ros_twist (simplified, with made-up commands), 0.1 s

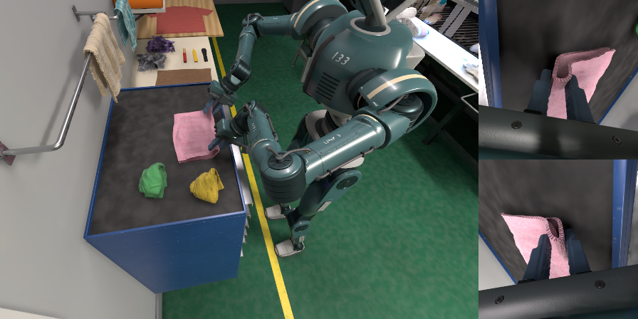R 449 -178 986, 61 9 -79, -79 1 -61, 20. L 450 20 990, 61 -10 -78, 79 1 62, 20. Base. Camera 496 580 1639, -15 -60 -79, -98 19 4

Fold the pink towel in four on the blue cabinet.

right_twist: {linear: {x: -0.025, y: -0.001, z: 0.005}, angular: {x: 0.00, y: 0.00, z: 0.00}}
right_gripper: {position: 0.020}
left_twist: {linear: {x: -0.021, y: 0.003, z: 0.004}, angular: {x: 0.00, y: 0.00, z: 0.00}}
left_gripper: {position: 0.020}
cmd_vel: {linear: {x: 0.000, y: 0.000}, angular: {z: 0.00}}
